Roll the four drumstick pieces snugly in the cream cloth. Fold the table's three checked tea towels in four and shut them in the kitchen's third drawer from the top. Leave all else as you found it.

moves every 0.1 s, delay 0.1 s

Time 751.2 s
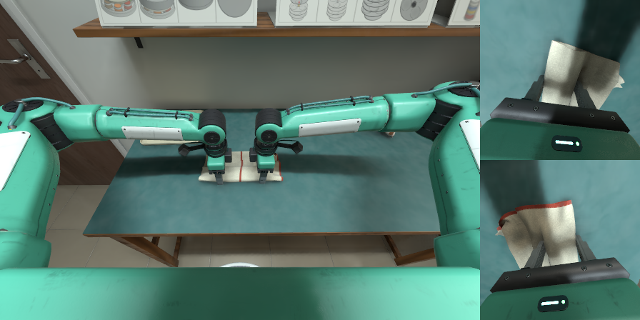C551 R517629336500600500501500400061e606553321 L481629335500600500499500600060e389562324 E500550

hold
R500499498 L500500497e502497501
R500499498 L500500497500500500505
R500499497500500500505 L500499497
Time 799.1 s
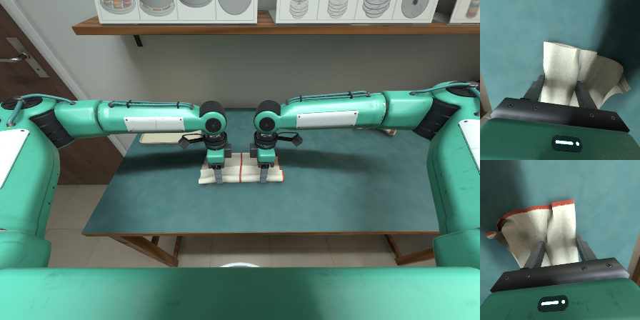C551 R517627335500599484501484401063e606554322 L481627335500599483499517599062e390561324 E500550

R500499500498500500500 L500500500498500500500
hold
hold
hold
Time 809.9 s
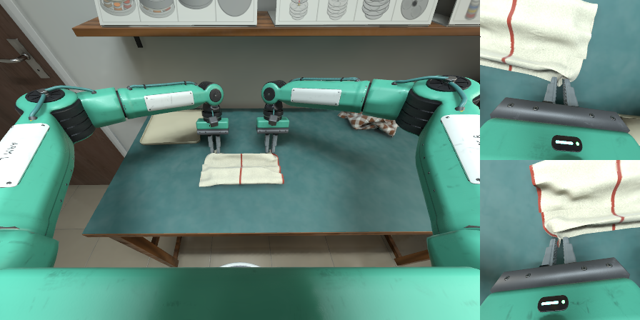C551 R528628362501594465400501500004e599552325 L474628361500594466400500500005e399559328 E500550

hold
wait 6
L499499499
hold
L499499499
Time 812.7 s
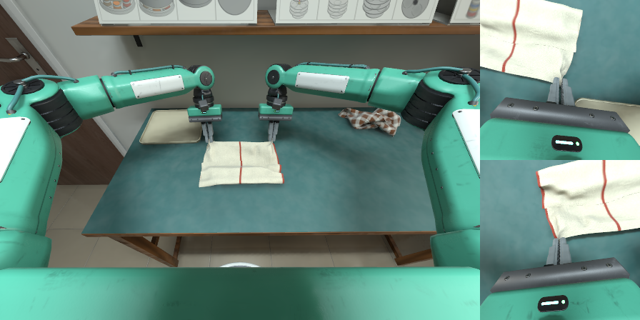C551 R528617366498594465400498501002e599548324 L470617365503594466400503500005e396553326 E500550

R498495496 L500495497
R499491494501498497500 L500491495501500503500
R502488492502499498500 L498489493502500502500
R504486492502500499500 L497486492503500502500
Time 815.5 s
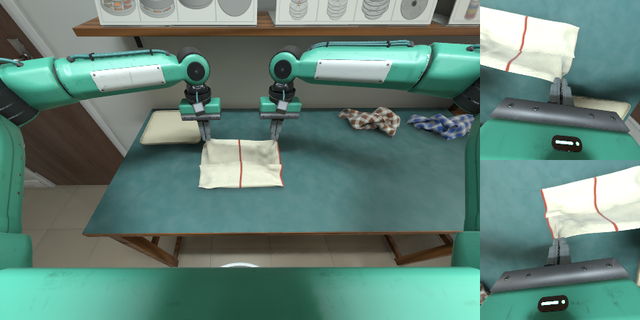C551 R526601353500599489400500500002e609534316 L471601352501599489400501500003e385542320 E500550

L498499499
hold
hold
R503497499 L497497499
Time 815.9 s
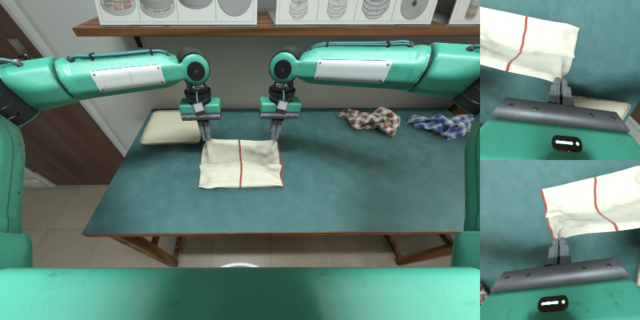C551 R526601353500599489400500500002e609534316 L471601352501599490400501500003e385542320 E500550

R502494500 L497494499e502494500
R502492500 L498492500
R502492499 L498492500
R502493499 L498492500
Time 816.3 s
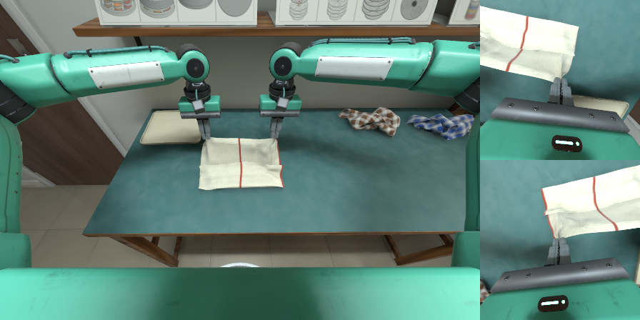C551 R526598353500599489400500500002e609534316 L471599352501599489400501500003e386540320 E500550

R502493499 L497492500
R502494499 L497494499
L498497499
hold
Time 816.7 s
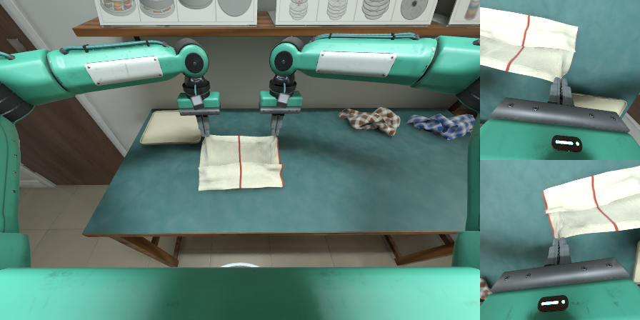C551 R526596353500599489400500500002e609533316 L471596353501599490400501500003e386539319 E500550

hold
hold
hold
hold
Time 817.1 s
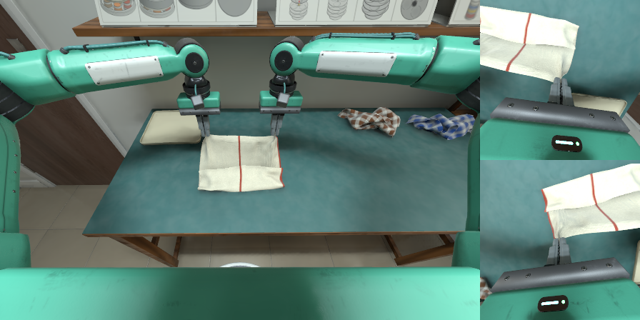C551 R526596353500599489400500500002e609533316 L471596353501599489400501500003e386539319 E500550

hold
R503497495501500499500 L498497495501500501500
R503495491502500499500 L498494491502500501500
R502493489503499499500 L498493489503500501500
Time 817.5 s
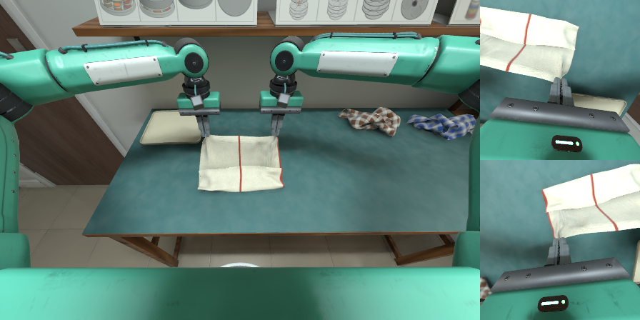C551 R526595351500600490400500500002e610532315 L471596351501600491400501500003e385539319 E500550

R502493489503499499500 L498493489503500501500
R502493489502500499500 L497493490502500501500
R502494489502500499500 L497493490502500501500
R502494489502500499500 L498494489502500502500
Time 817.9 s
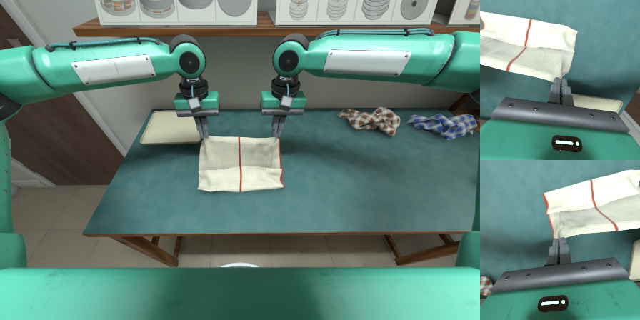C551 R526593347500600494400500500002e612530314 L471593347501600494400501500003e383537317 E500550

R503495488502500499500e503493495 L498495488503500502500
R503495487502500499500 L498495487
R502495486503499499500 L498495487503500501500
R502495487503499499500 L498494487
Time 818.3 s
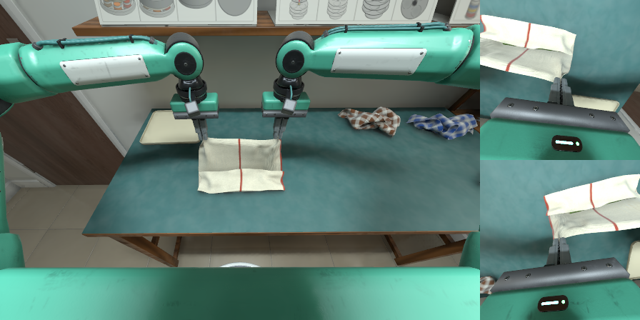C551 R526591343500600497400500500002e613527311 L471591342501600498400501500003e381536316 E500550

R502495488502500499500 L498495488502500501500e499493497
R502496492 L498497492
R502498496
hold
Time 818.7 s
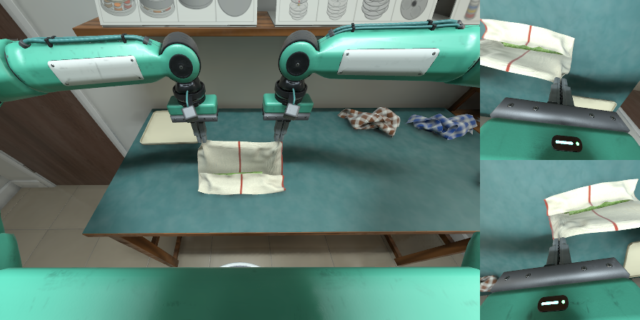C551 R526589340499600499400499500002e614527310 L471590339501600500400501500003e380534315 E500550

hold
hold
hold
R502500490 L498499491501500501500
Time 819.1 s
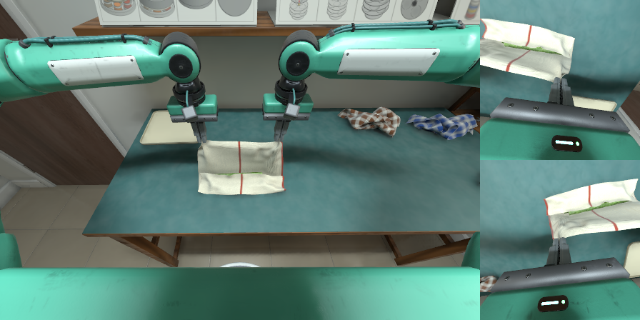C551 R526589340499600499400499500002e614527310 L471590339501600500400501500003e380534315 E500550

R502501483501500499500 L498500483502500501500
R502501479 L498500480
R502501479501499499500 L499501479501500502500
R502503479502499498500 L499503480501500502500
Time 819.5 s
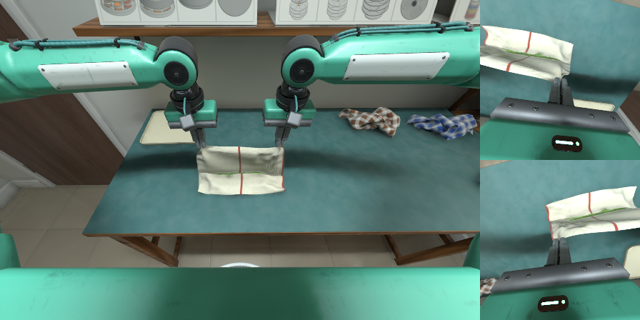C551 R526590333499600501400499500002e616526309 L471590332501600502400501500003e379534314 E500550

R502504479502500498500 L498504479502500501500
R502504479502500499500 L498504479502500501500
R502504479502500499500 L498504478503500501500
R502506479502500499500e501497498 L499506479
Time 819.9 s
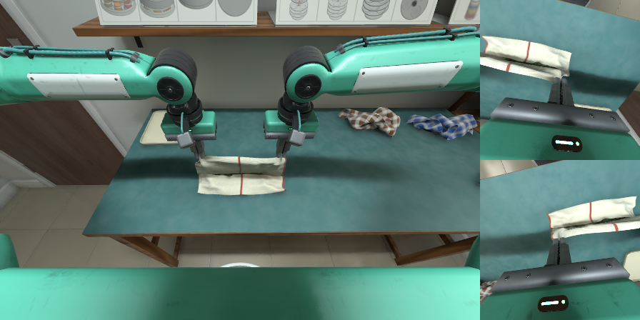C551 R526592324500600504400500500002e617526308 L471592324501600505400501500003e378533313 E500550

R502508480502500499500e501497498 L499508480502500501500
R502509481502500499500 L498509481502500501500e501499500
R502510481502500499500 L498509481502500501500e501498500
R502511481502500499500 L499510482502500501500
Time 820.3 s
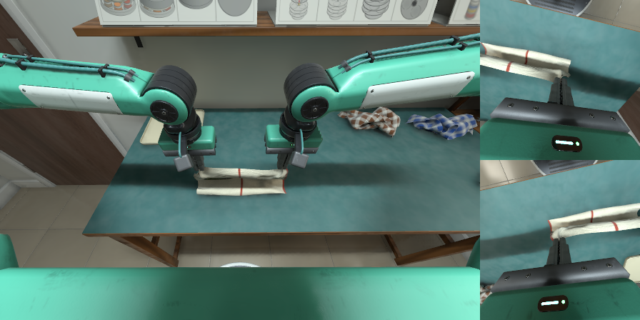C551 R526596317500600508400500500002e618525307 L471596316501600508400501500003e378533313 E500550

R502512482 L499512483
R502513484501499499500 L499514484501500501500
R502514485501499499500 L498514485501500501500
R502514486 L498514486
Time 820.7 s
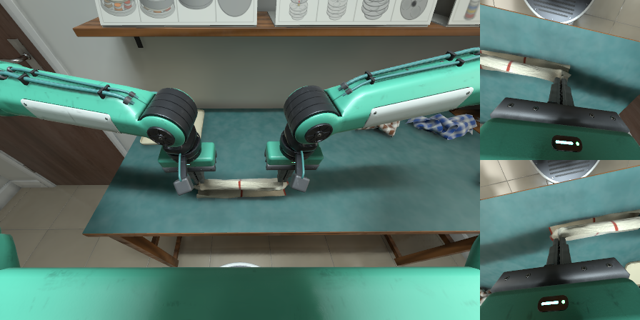C551 R526601311500600510400500500002e617526309 L471601310501599510400501500003e379535314 E500550

R502514487 L499513488
R502514489 L499514489
R502513490 L498513490
R502508493 L498508493
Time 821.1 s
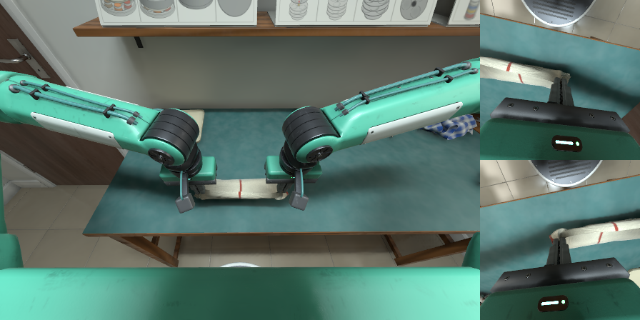C551 R526607306500600510400500500002e616529310 L471607306501599510400501500003e380538316 E500550

hold
hold
hold
R502500499 L498500500
R502500501 L498500501 B498500500
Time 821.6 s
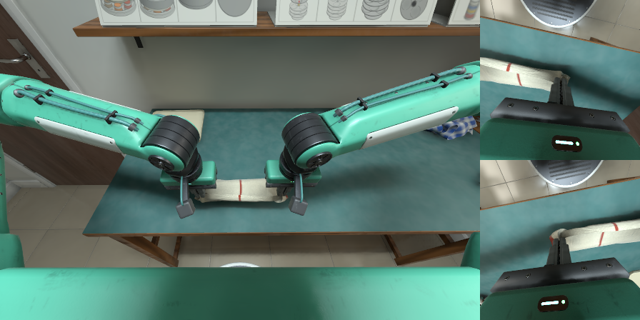C551 R526608306499600510400499500002e616529311 L471608306501599510400501500003e380538316 E500550

R502500503 L498500503 B495500500
R502500504 L498500505 B493500500
R502499506 L498499507 B491500500
R502499510 L498499510 B489500500
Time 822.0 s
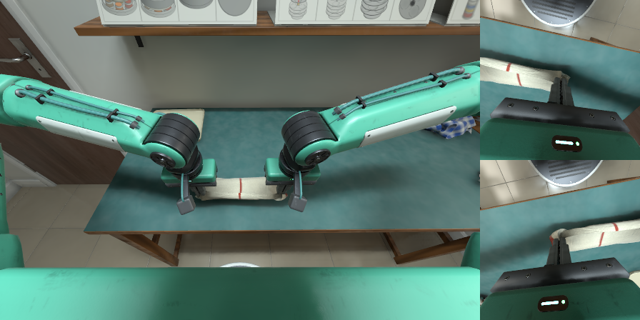C551 R526608308499600510400499500002e616530311 L471608308501599510400501500003e380539316 E500550

R502500512 L498500512 B487500500
R502500513 L498500513 B486500500
R502499514 L498499515 B485500500
R502499514e499499500 L498499515e500498499 B485500500
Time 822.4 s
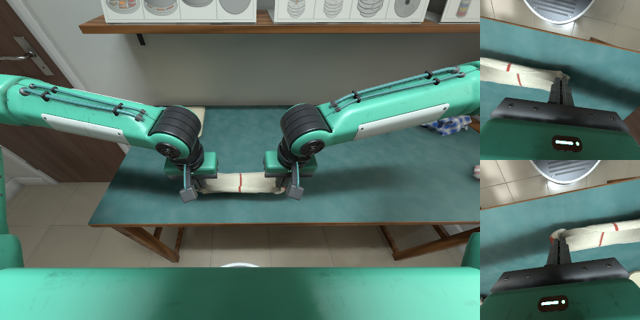C551 R526608314500600510400500500002e617531310 L471608314501599510400501500003e379540315 E500550

R502499515 L498500516 B484500500
R502499515 L498500515 B484500500
R502500515 L498500515 B484500500
R502500514 L498499514 B485500500
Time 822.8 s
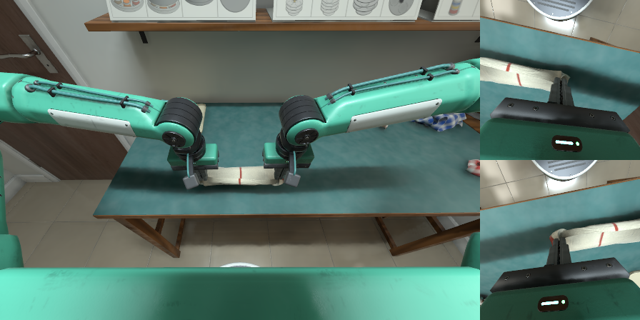C551 R526608321499600510400500500002e617531311 L471608321501599510400501500003e378540315 E500550

R502500513 L498499514 B486500500
R502499511 L498499512 B488500500
R502499509 L498499510 B490500500
R502500508 L498500508 B491500500
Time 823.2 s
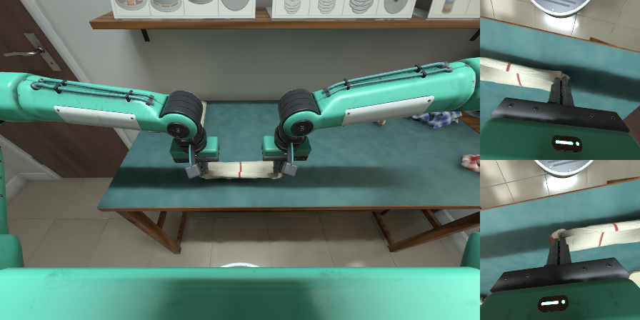C551 R526607326500600510400500500002e617532311 L471608326501599510400501500003e378540315 E500550

R502500506 L499500506 B493500500
R502500503 L499499503 B496500500
hold
L498500501
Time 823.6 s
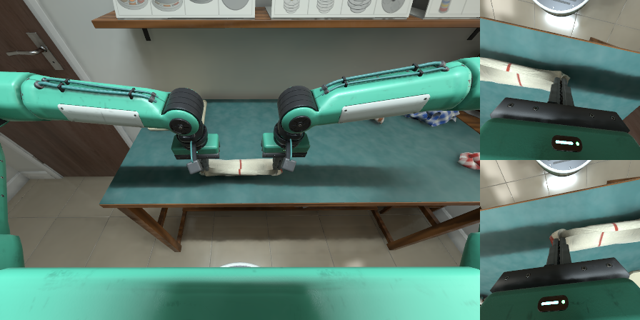C551 R526608328500600510400500500002e616533311 L471608328501599510400501500003e379540316 E500550

hold
hold
hold
R500506496505500500500 L500505495505500500500
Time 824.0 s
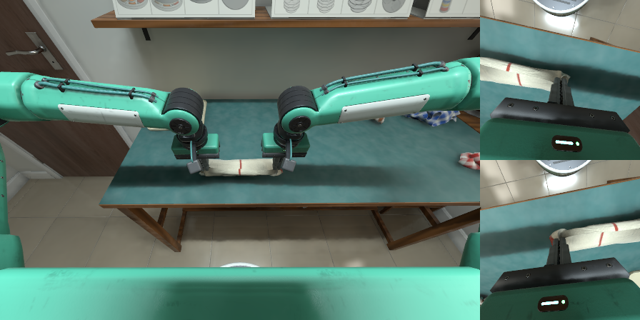C551 R526608328500600510400500500002e616532311 L471608328501599510400501500003e379541315 E500550

R500513493510500500500 L500512492510500501500
R501516490513500499500 L499515490512500502500
R501515490513500499500 L499515491513500502500
R501516491513500499500 L499516492513500501500
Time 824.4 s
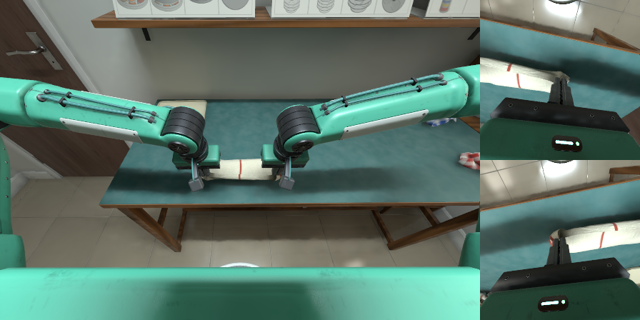C551 R526614325499597526400499500002e615534313 L471614325500597526400500500002e380542317 E500550

R501517492514500499500 L499516492514500501500
R502517493514500499500 L499516492514500501500
R502515493513500500500 L499515493514500501500e513511510
R501509495509500500500 L500510495509500501500e510505508
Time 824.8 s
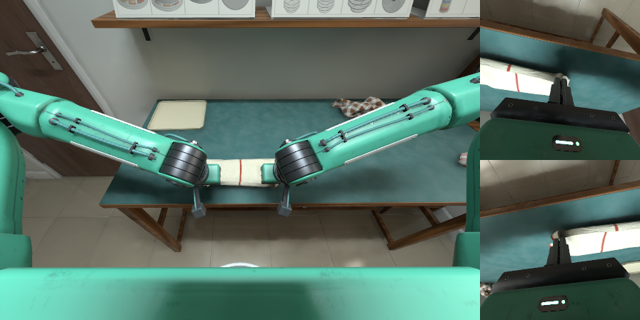C551 R526620323499590544400499500002e611539316 L471620322501590544400501500002e384547320 E500550

R501503497
hold
hold
hold
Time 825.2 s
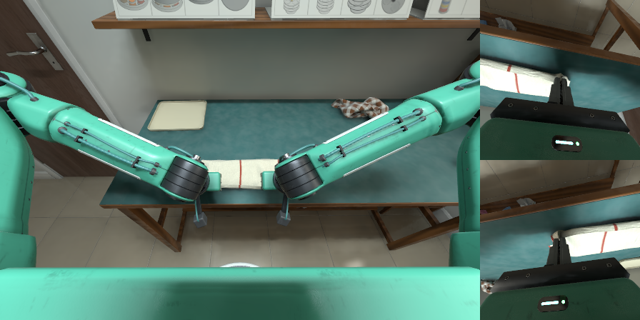C551 R526622322499588547400499500002e610540317 L471622322500588547400500500002e386547321 E500550

hold
hold
hold
hold
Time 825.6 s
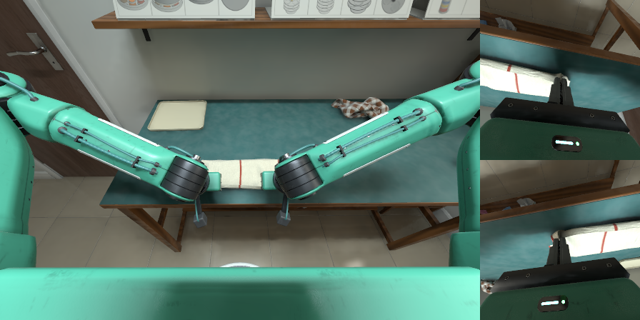C551 R526622322499588547400499500002e610540317 L471622322500588547400500500002e386547321 E500550

hold
hold
R501502495498500499500 L499501496498499500500
R501503492496500499500 L499502493496499500500
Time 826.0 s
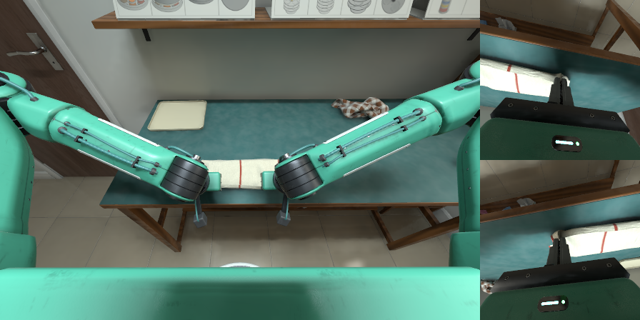C551 R526622322499589546400499500002e610540318 L471622321500589546400501500002e386548321 E500550

R501504491495500499500e499499500 L500504491496500500500
R500504491495500499500 L500504491496500501500
R500505492495500499500 L500505491496500501500
R501506492496500500500 L499506492496500501500
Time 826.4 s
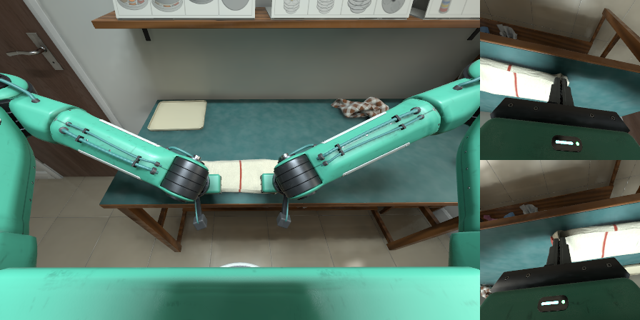C551 R525624319500592540400500499002e610540318 L472624318500591541400500500002e386549321 E500550

R501507493496500500500 L499508493496500500500
R501508493496500499500 L500508493496500500500
R501508494497500499500 L499507494496500500500
R501508495497500499500 L499508496
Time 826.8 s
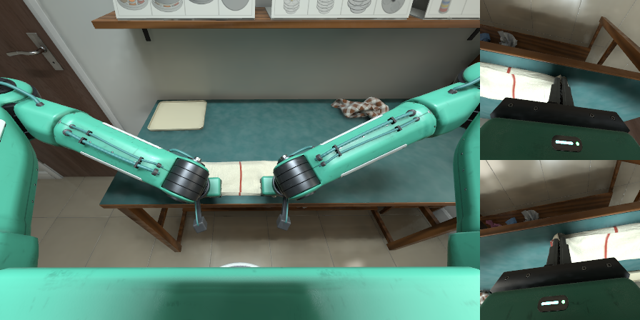C551 R525626317499593536400499499002e610542318 L472627316501593536400501500002e385551322 E500550

hold
L500503500499500501500
hold
hold
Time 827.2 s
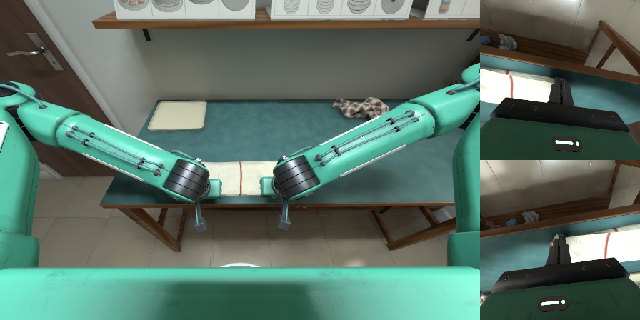C551 R525627317499594535400499499002e610543318 L472628316500594534400501500002e385552322 E500550

hold
hold
hold
hold
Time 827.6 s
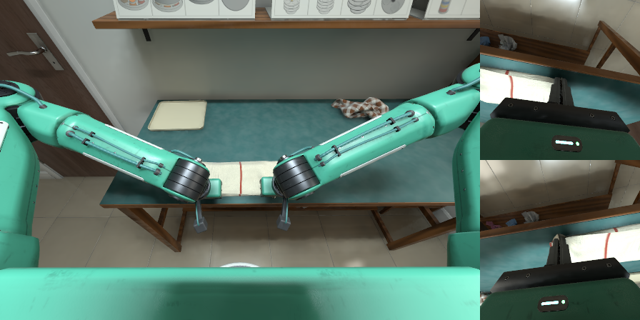C551 R525627317499594535400499499002e610543318 L472628316500594534400501500002e385552322 E500550

hold
R502504497499501499510 L499498499500500501510
R501502497 L499496498500500501509
R501501497 L500497498
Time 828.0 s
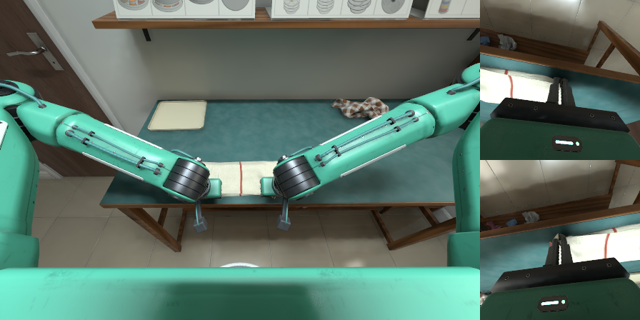C551 R525627316500594535400500500012e610543318 L471627315500594534400500500011e385551321 E500550

R500498498499500500507 L501497498500500500507
R500499497
R500499498 L500498498
hold
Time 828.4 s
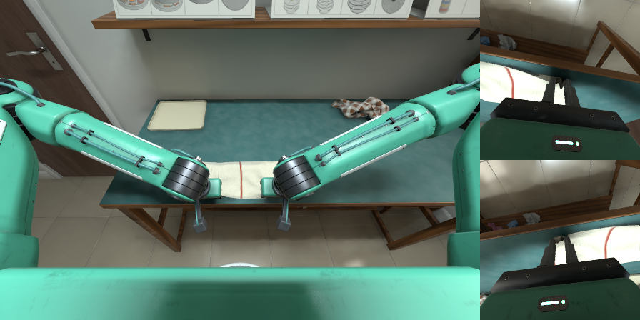C551 R525627315500594534400500500019e610543318 L471626315500594534400500500018e386551322 E500550

hold
hold
hold
hold
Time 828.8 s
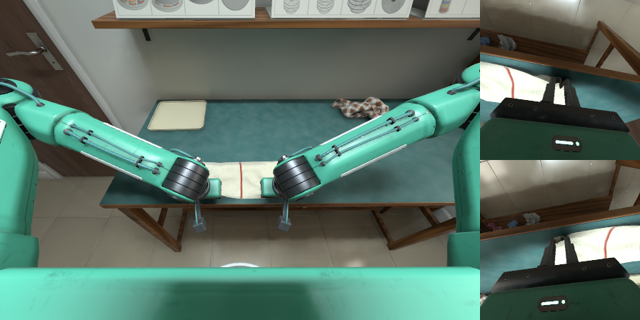C551 R525627315500594534400500500019e610543318 L471626315500594534400500500018e386551321 E500550

hold
hold
hold
hold
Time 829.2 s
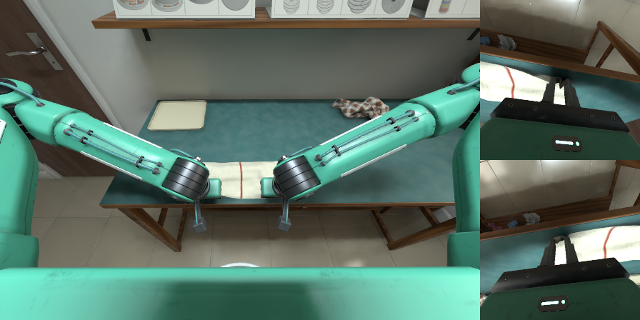C551 R525627315500594534400500500019e610543318 L471627315500594534400500500018e386551321 E500550

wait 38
R500499499500500500507 L500499499500500500508
hold
R500497499500500500511 L500497499500500500507
R500490499497500500500 L500490499497500500500
